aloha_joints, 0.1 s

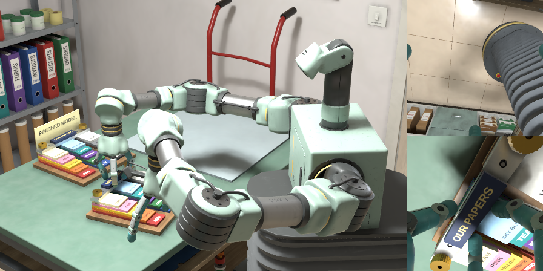R joints 86 41 -78 74 -137 120 17, 593 -309 920, 2 0 -100, -90 43 -1, 44, tips 0 -31 147, 26 15 146, -26 15 146. L joints 108 37 -85 112 -113 122 -55, 428 150 1049, 0 0 -100, 0 -100 0, 142, tips 0 82 147, 71 -41 147, -71 -41 147. Torso joints 313. Base. Camera 369 1353 1840, -2 -90 -43, -100 3 -1
[1.883, 0.640, -1.487, 1.953, -1.975, 2.137, -0.959, 1.00, 0.000, 0.082, 0.147, 0.071, -0.041, 0.147, -0.071, -0.041, 0.147, 1.500, 0.710, -1.360, 1.294, -2.395, 2.095, 0.299, 0.31, 0.000, -0.031, 0.147, 0.026, 0.015, 0.146, -0.026, 0.015, 0.146, 0.313, 0.000, 0.000, 0.000]

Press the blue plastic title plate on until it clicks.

[1.884, 0.640, -1.486, 1.954, -1.975, 2.137, -0.958, 1.00, 0.000, 0.082, 0.147, 0.071, -0.041, 0.147, -0.071, -0.041, 0.147, 1.500, 0.710, -1.360, 1.295, -2.395, 2.096, 0.299, 0.33, 0.000, -0.031, 0.147, 0.027, 0.016, 0.146, -0.027, 0.016, 0.146, 0.313, 0.000, 0.000, 0.000]
